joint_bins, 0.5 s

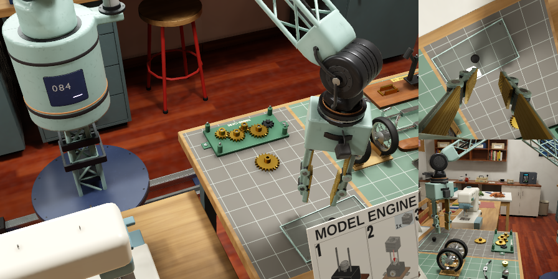R joints -28 59 65 0 58 60, 898 469 84, -3 -1 -100, -52 -85 2, 50. Torso joints 165. Camera 1496 -24 907, -70 26 -67, 37 93 -1

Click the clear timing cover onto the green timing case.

130 143 96 129 144 124 73 128
